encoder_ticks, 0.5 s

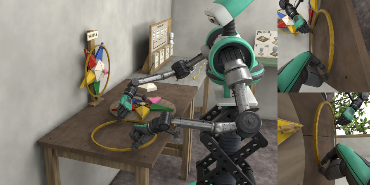R joints 54 11 -60 61 84 -46 -104, 580 84 33, 57 26 -78, -42 91 -1, 0, tips 16 37 124, 17 55 126, 6 43 66, -10 40 59, -21 39 53. L joints -18 37 16 111 66 -49 -87, 442 374 33, 56 27 -79, -43 90 0, 0, tips 15 -39 124, 16 -57 126, 6 -44 66, -9 -41 58, -21 -39 53. Torso joints 296. Base. Camera 215 1582 720, 16 -93 -33, -99 -17 0
2659,2178,1362,2747,3001,1521,863,0,16,37,124,17,55,126,6,43,66,-10,40,59,-21,39,53,1840,2470,2235,3312,2797,1493,1062,0,15,-39,124,16,-57,126,6,-44,66,-9,-41,58,-21,-39,53,296,0,0,2048

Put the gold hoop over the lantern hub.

2664,2320,1405,2923,3015,1445,929,0,16,44,122,18,45,123,6,44,64,-11,41,57,-21,40,52,1852,2463,2208,3476,2657,1416,1258,0,15,-42,123,17,-51,124,6,-44,68,-10,-41,59,-21,-40,55,297,0,0,2048
